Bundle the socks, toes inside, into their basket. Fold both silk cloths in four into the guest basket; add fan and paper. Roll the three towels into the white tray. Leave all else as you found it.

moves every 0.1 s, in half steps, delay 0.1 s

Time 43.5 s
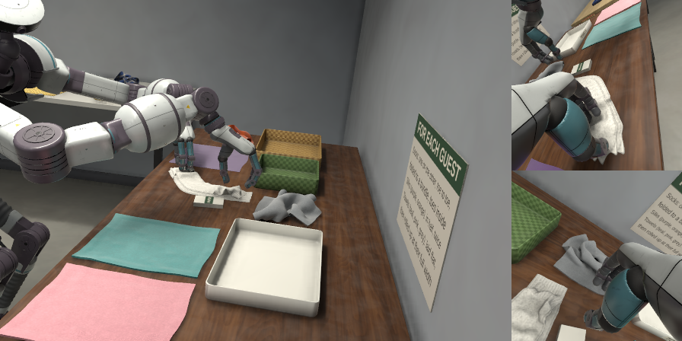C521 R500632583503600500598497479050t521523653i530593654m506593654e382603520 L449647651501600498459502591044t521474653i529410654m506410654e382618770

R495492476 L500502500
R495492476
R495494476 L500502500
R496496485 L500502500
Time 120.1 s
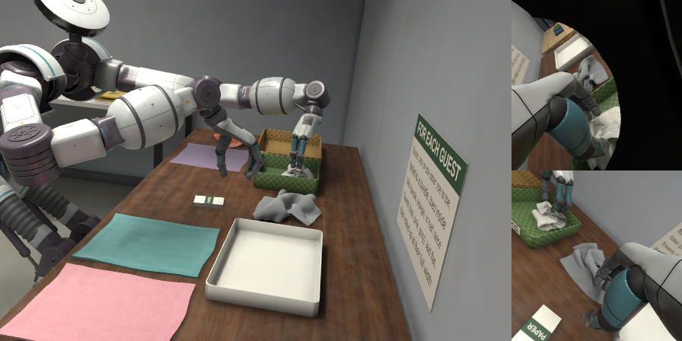C521 R499623575500600500599500517050t521523653i530593654m506593654e383599506 L552634650497600500525501597045t522475653i530410654m506409654e463594714

L498482501500498500500
L495480506502490499500e499504541
L489478516500480497500
L483476521500474497500
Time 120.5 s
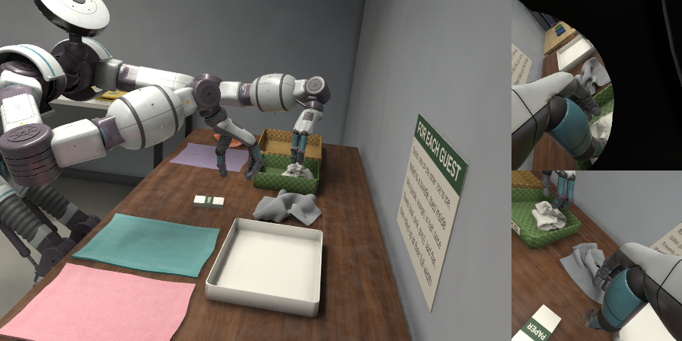C521 R499623575500600500599500517050t521523653i530593654m506593654e383599506 L552631651497600501523500597045t522475653i530410654m506409654e463594716

L483476521498472497500
L482474516498474497500
L481478517499474498500
L479480519499470498500
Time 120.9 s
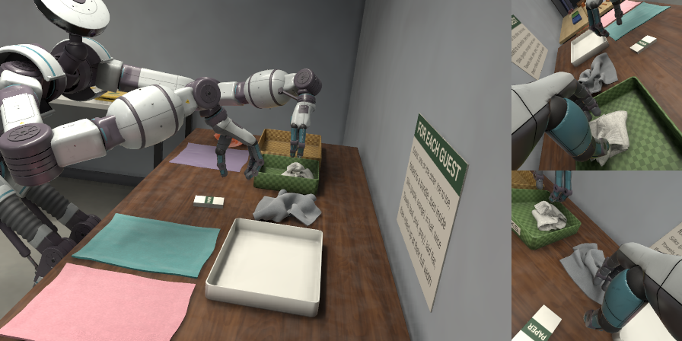C521 R499623575500600500599500517050t521523653i530593654m506593654e383599506 L548625655500600501502499600045t522475653i530410654m506409654e461601736

L476488521498466501500
L475490524498464501500
L474492522498464501500
L474490522497464500500
